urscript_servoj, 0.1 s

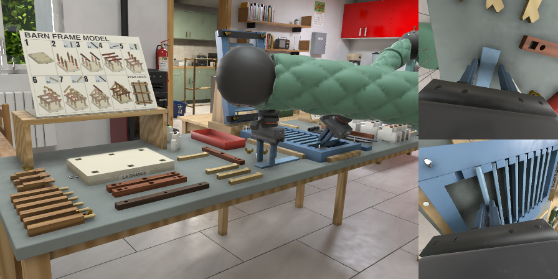R joints 111 23 -115 128 -121 75 22, 640 35 49, 57 1 -82, 82 1 57, 7. L joints 107 64 -114 122 91 -78 -33, 643 332 21, 0 0 -100, 100 1 0, 46. Torso joints 536. Base. Camera -177 1186 364, 78 -58 -23, -59 -80 3
servoj([1.9290, 0.4027, -2.0135, 2.2383, -2.1122, 1.3096, 0.3802]) # right
rq_move(239) # right
servoj([1.8710, 1.1226, -1.9903, 2.1286, 1.5943, -1.3700, -0.5810]) # left
rq_move(148) # left
set_torso([0.536])
set_base([0.000, 0.000, 0.0000])

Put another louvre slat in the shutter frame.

servoj([1.9117, 0.3992, -2.0333, 2.2179, -2.1399, 1.2926, 0.3789]) # right
rq_move(255) # right
servoj([1.8603, 1.1209, -1.9934, 2.1288, 1.5831, -1.3604, -0.5776]) # left
set_base([0.000, 0.000, 0.0001])
